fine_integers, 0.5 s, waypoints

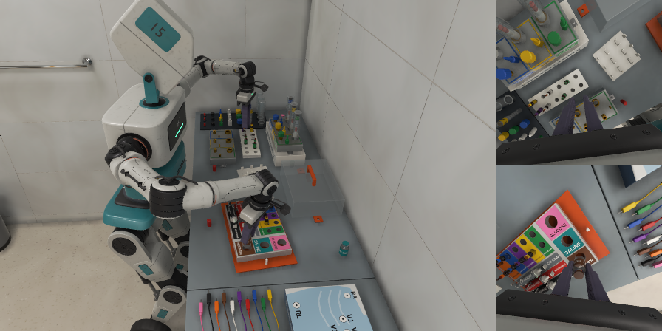R 435 -243 86, -19 9 -98, -43 -90 0, 29. L 340 380 168, 0 0 -100, -18 -98 0, 21. Base. Camera 534 -1110 994, -10 81 -58, 99 13 2
43459,-24260,8576,-30050,6715,3197,2877,34036,38011,16755,-31290,2770,17,2093,0,0,0

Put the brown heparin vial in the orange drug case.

43592,-24472,7927,-30068,6737,3142,2453,34031,37999,16760,-31290,2766,18,2093,2,3,0
